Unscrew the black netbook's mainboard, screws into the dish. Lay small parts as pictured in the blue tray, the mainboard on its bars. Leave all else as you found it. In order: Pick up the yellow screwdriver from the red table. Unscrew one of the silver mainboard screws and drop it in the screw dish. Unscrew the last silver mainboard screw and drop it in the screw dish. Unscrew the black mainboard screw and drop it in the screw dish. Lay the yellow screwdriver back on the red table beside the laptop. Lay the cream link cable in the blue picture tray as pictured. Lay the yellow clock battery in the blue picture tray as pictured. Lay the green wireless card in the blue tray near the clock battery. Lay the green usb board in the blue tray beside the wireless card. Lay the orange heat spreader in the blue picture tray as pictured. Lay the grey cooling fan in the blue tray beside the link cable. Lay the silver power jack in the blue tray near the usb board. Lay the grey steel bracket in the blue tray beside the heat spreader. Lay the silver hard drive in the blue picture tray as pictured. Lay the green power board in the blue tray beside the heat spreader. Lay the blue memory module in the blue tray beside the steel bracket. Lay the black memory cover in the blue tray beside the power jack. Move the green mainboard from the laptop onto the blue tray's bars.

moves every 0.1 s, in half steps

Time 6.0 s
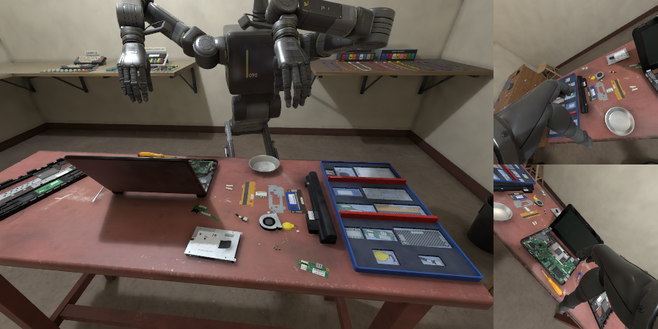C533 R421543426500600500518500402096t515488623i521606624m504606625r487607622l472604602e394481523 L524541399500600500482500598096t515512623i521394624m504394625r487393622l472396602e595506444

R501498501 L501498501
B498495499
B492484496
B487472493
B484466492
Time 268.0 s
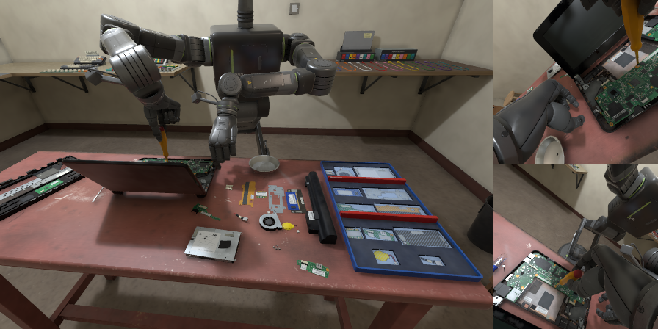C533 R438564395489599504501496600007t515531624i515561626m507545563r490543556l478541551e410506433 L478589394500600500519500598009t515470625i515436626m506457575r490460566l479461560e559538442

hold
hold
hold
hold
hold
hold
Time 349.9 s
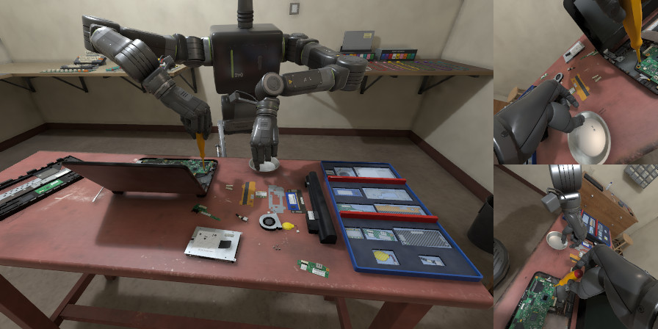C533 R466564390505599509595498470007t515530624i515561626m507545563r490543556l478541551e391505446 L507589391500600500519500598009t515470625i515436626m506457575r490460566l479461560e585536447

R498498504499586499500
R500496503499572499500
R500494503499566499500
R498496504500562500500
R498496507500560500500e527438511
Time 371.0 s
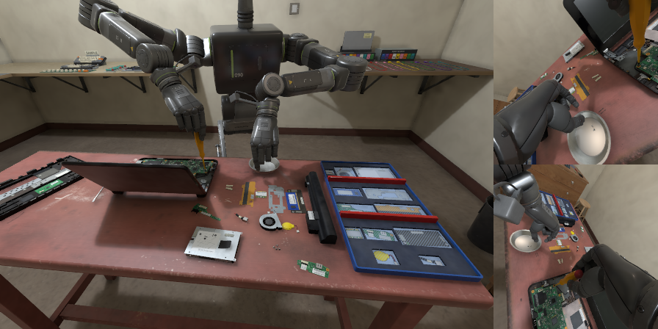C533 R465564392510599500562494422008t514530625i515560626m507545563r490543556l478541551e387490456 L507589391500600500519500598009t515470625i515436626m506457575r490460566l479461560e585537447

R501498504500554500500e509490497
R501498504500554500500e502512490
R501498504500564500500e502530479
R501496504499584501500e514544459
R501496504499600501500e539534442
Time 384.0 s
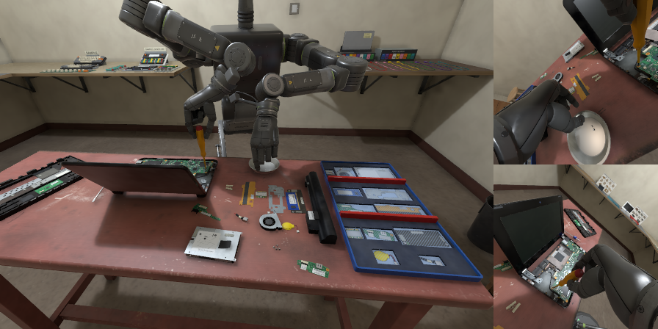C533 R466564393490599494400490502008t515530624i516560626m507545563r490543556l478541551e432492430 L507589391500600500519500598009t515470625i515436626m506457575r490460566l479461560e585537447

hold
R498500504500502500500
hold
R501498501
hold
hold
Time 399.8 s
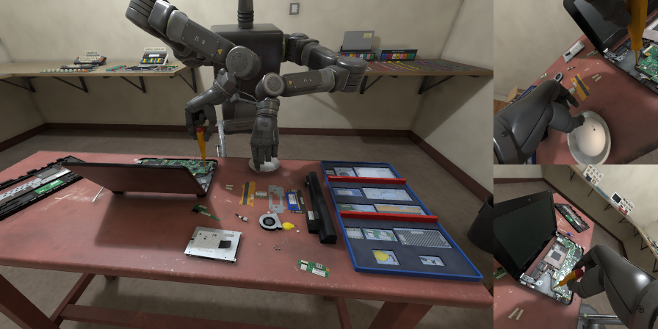C533 R466566392488599495401489510008t515530624i515560626m507545563r490543556l478541551e436492430 L507589391500600500519500598009t515470625i515436626m506457575r490460566l479461560e585537448

hold
hold
hold
hold
R501500501
hold
hold
R500498503
hold
hold
hold
hold
R500500503
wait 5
R501494501t500509498
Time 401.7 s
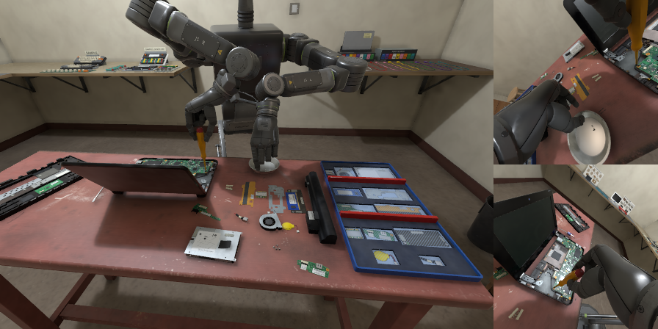C533 R466566392488599495401489510008t515530624i515560626m507545563r490543556l478541551e436492430 L507589391500600500519500598009t515470625i515436626m506457575r490460566l479461560e585537448

R501490501
R501490501
R500492503
R498494504
R498496507
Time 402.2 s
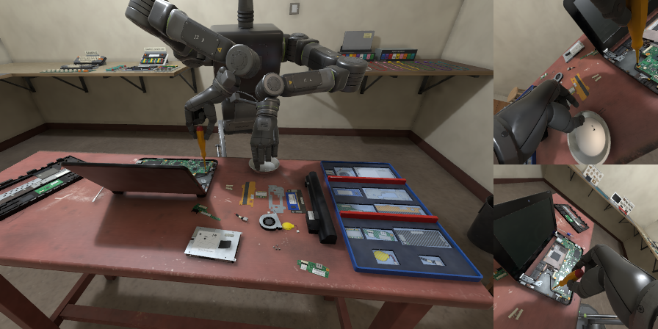C533 R466565392488599495401489510008t515529624i515560626m507545563r490543556l478541551e436491430 L507589391500600500519500598009t515470625i515436626m506457575r490460566l479461560e585537447

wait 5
R500498503
hold
hold
hold
R500498500
R500502500
R499504501
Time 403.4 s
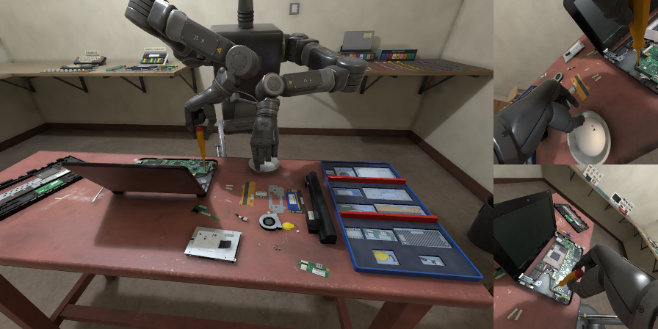C533 R466565392488599495401489510008t515529624i515560626m507545563r490543556l478541551e435491430 L507589391500600500519500598009t515470625i515436626m506457575r490460566l479461560e585537448

hold
hold
R501500501
hold
hold
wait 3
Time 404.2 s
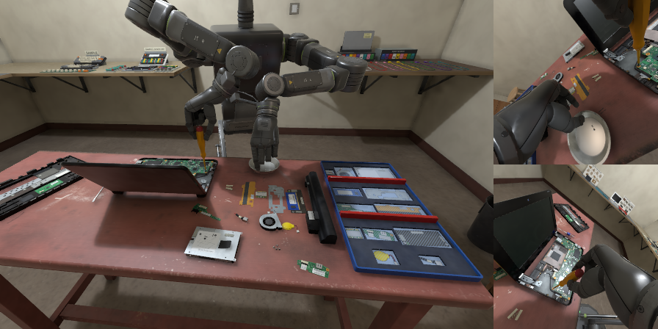C533 R466565392488599495401489510008t515529624i515560626m507545563r490543556l478541551e435492430 L507589391500600500519500598009t515470625i515436626m506457575r490460566l479461560e585537448

hold
hold
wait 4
R499500501500456500500
R499500501500412500500e454470521
R497500503500386500500
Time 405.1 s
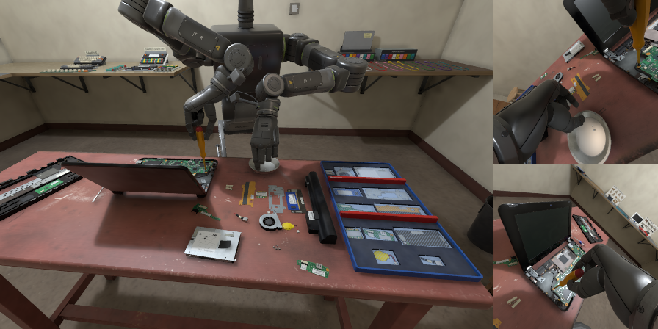C533 R466565392491599491405489472008t515529624i515560626m507545563r490543556l478541551e431489432 L507589391500600500519500598009t515470625i515436626m506457575r490460566l479461560e585537447

R497502503500386500500
R497502503500386500500e387508535
R500502503500386500500e370542537
R500500503500386500500
R499502501499386499500e366566562
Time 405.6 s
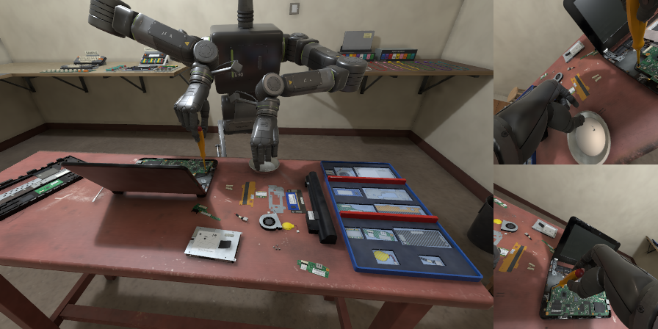C533 R466565392503599488472489405008t515530624i515560626m507545563r490543556l478541551e403492441 L507589391500600500519500598009t515470625i515436626m506457575r490460566l479461560e585537448

R499502501499392499500
R499502501500400500500
R500502500500412500500
R501502499501426499500
R500502500501436499500
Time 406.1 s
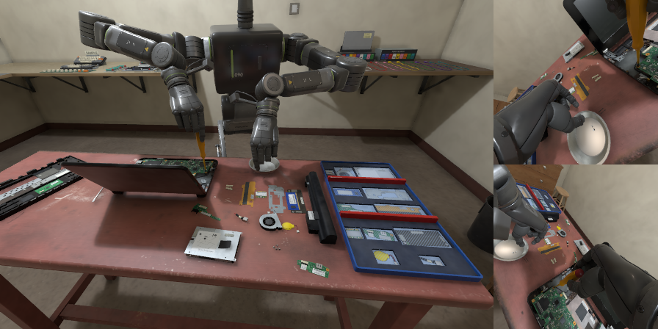C533 R466565392510599494548490413008t515530624i515560626m507545563r490543556l478541551e383502455 L507589391500600500519500598009t515470625i515436626m506457575r490460566l479461560e585537448

R500502500501440499500
R500502500500442497500e489530502
R501502499500440497500e492552491 Le500500500
R500502500500438500500e499560484
R501500501500434500500e508560476
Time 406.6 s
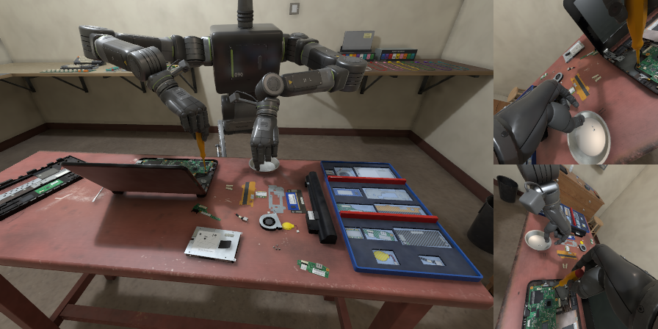C533 R466565392512599499585489449008t515530624i515560626m507545563r490543556l478541551e381510455 L507589391500600500519500598009t515470625i515436626m506457575r490460566l479461560e585537448

R503500503503422500500e524566461
R504502502503408500500
R504500502501396499500
R506500503501390499500
R504500504503386500500e606512420
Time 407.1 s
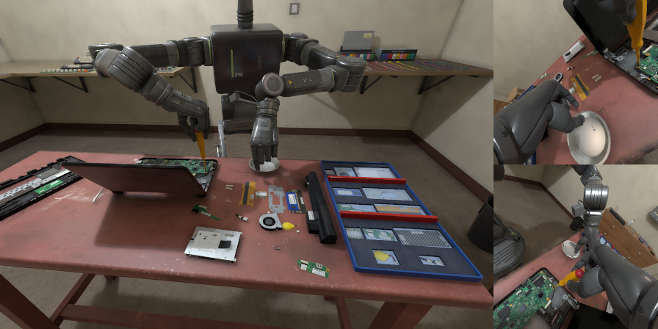C533 R466565392508599509595490530008t515530624i515560626m507545563r490543556l478541551e393521441 L507589391500600500519500598009t515470625i515436626m506457575r490460566l479461560e585537448

R504500504503384500500
R504500504503384500500t502510498e627490433
R505500506503386500500
R503500506501400501500e609472461
R503502506501420501500e591444478
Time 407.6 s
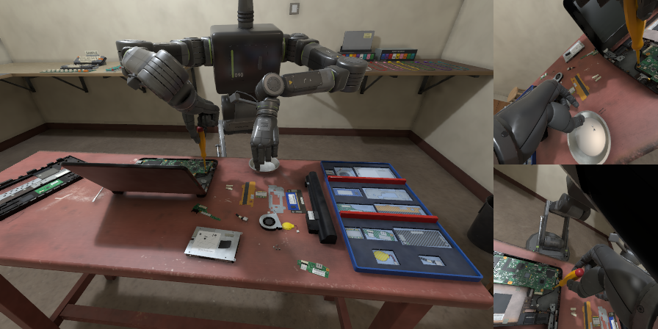C533 R466565392498599512532489594008t516530624i515560626m507545563r490543556l478541551e421519426 L507589391500600500519500598009t515470625i515436626m506457575r490460566l479461560e585537447

R501500504501434501500e584424490
R501500504501444501500e577432497
R500500503501464501500
hold
hold
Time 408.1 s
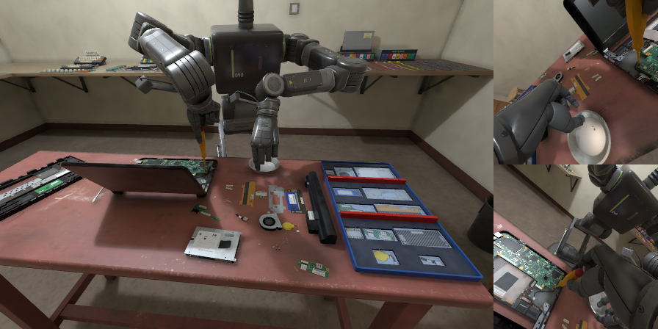C533 R466565392493599511500489599008t516530624i515560626m507545563r490543556l478541551e434506425 L507589391500600500519500598009t515470625i515436626m506457575r490460566l479461560e585537447

hold
hold
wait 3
Rt500510497
hold
hold
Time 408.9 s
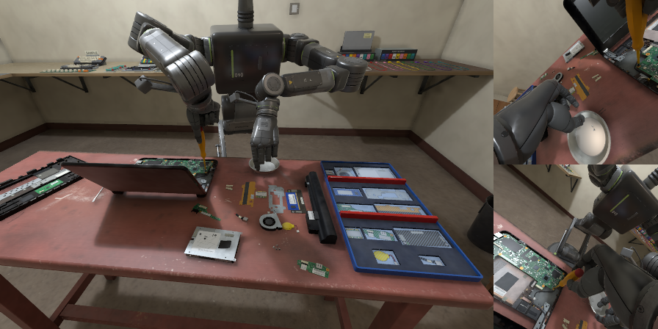C533 R466565392493599511500489599008t516530624i515560626m507545563r490543556l478541551e434506425 L507589391500600500519500598009t515470625i515436626m506457575r490460566l479461560e585537447

hold
hold
hold
hold
R501494501e510494502
R501490501500508500500e504494502
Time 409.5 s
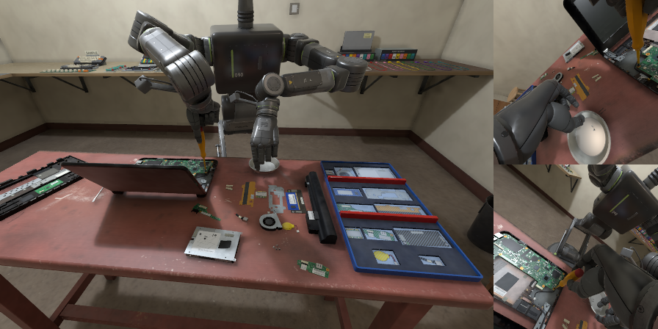C533 R466565392493599511500489599008t515530624i515560626m507545563r490543556l478541551e435505425 L507589391500600500519500598009t515470625i515436626m506457575r490460566l479461560e585537447

R503490503500544500500e469506505
R500494503500586500500e423522509
R497498503500610500500e388532520
R497496503500614500500e374530536
R500496503501616499500e371536547
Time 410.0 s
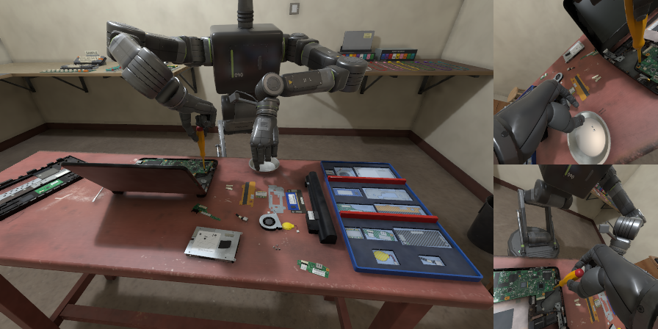C533 R466565392502599512570490571008t515530624i515560626m507545563r490543556l478541551e415509430 L507589391500600500519500598009t515470625i515436626m506457575r490460566l479461560e585537447

R500494500501618499500
R500494500499616499500
R501492501499612499500e401486579
R501494504499606499500e421478574
R501496504500598500500
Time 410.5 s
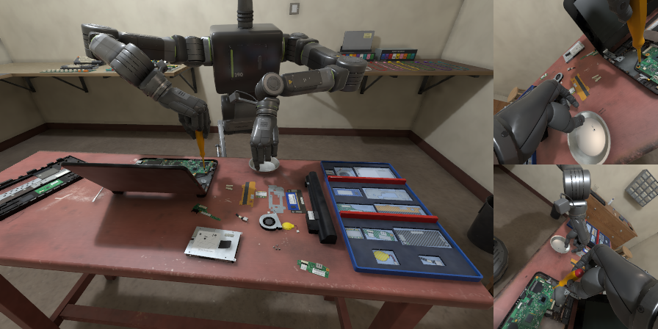C533 R466564392511599505598490482008t515530624i515560626m507545563r490543556l478541551e388509447 L507589391500600500519500598009t515470625i515436626m506457575r490460566l479461560e585537448

R501498501499586499500
R501496501499570499500e480464535
R503496503499558499500
R501496504500556500500
R501498504500556500500e507460510
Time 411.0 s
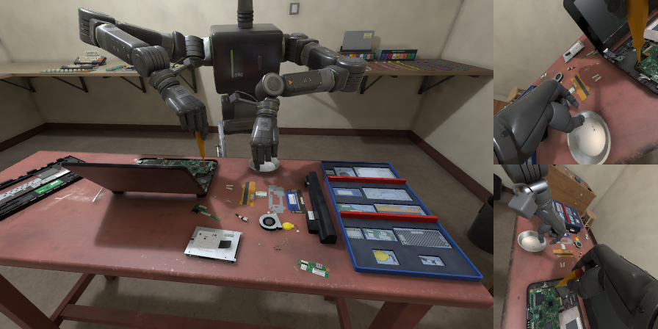C533 R466564392512599497572489431008t515530624i515560626m507545563r490543556l478541551e383500456 L507589391500600500519500598009t515470625i515436626m506457575r490460566l479461560e585537448

R501498504500556500500e503486503
R503498503500556500500e500510494
R500496500500556500500e503522486
R500498500500562500500e508530476
R501496501500584500500e531526454
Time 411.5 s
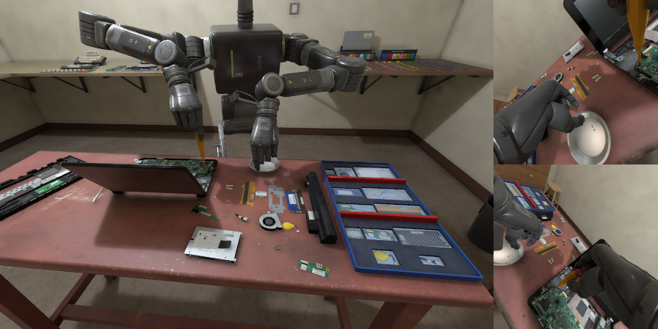C533 R466565392509599492528490405008t515530624i515560626m507545563r490543556l478541551e384502454 L507589391500600500519500598009t515470625i515436626m506457575r490460566l479461560e585537447

R503496503500604500500
R504496502499614501500
R504496502499614501500
R503498503500616503500e623470429 Le497500497
R501498504500616503500
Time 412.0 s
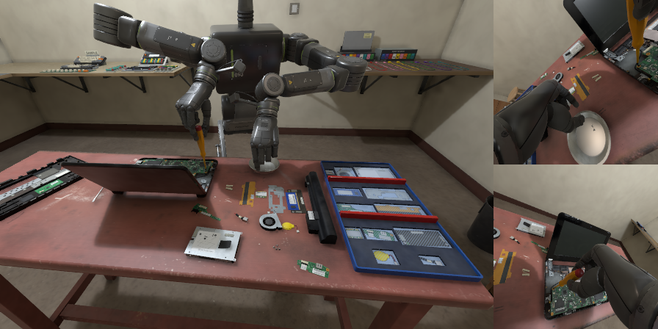C533 R466564392499599487436489424008t515530624i515560626m507545563r490543556l478541551e405499437 L507589391500600500519500598009t515470625i515436626m506457575r490460566l479461560e585537447

R501498504500614503500e620472456 Le499500499
R503498506501614501500e621464471
R503494503501616501500e615456485
R506494503500600500500e594472492
R504496502500560500500e557482499
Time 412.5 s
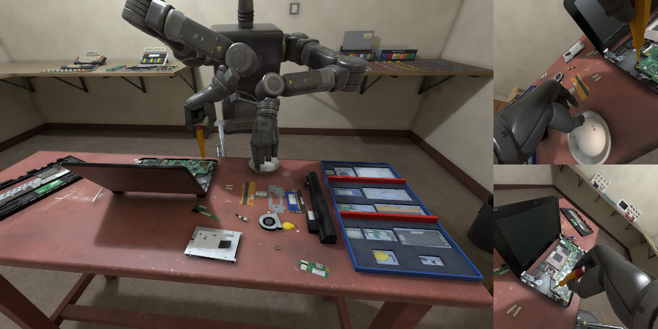C533 R466564392488599494401489506008t515530624i515560626m507545563r490543556l478541551e433491430 L507589391500600500519500598009t515470625i515436626m506457575r490460566l479461560e585537448

hold
hold
hold
R500496503500500500500
hold
hold
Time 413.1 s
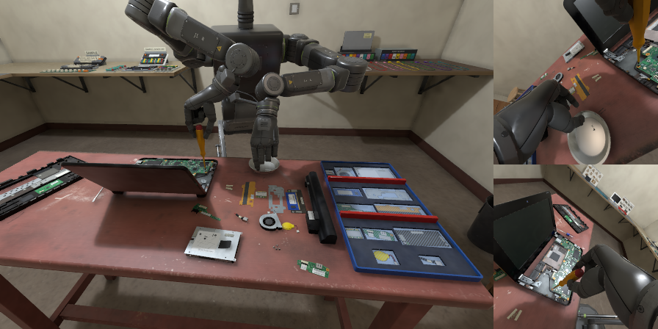C533 R466564392488599495401489510008t515530624i515560626m507545563r490543556l478541551e436490430 L507589391500600500519500598009t515470625i515436626m506457575r490460566l479461560e585537447

Rt500509498
hold
hold
hold
R499500501
R499504501
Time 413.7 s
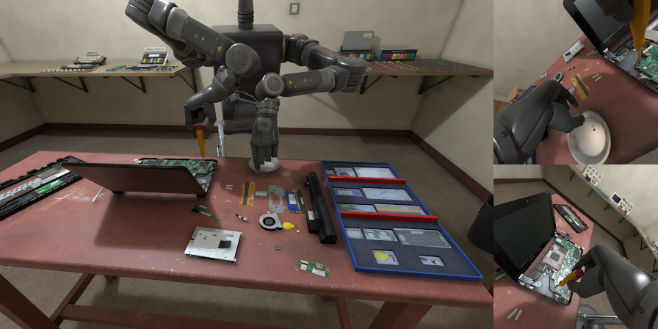C533 R466564392488599495401489510008t515529624i515560626m507545563r490543556l478541551e436490430 L507589391500600500519500598009t515470625i515436626m506457575r490460566l479461560e585537447

R500508503
R501506501
hold
hold
hold
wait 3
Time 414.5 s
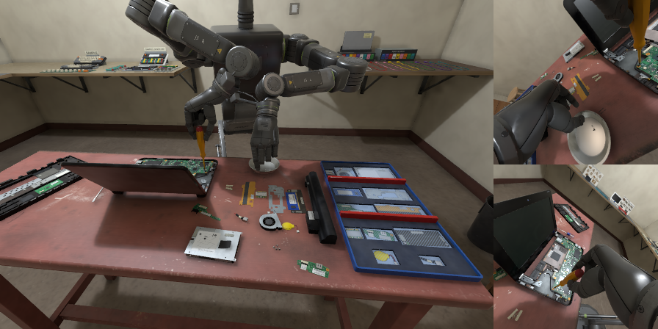C533 R466565392488599495401489510008t515530624i515560626m507545563r490543556l478541551e436491430 L507589391500600500519500598009t515470625i515436626m506457575r490460566l479461560e585537447

R500494503
R500488503
R503488503
R504494502
R504504502
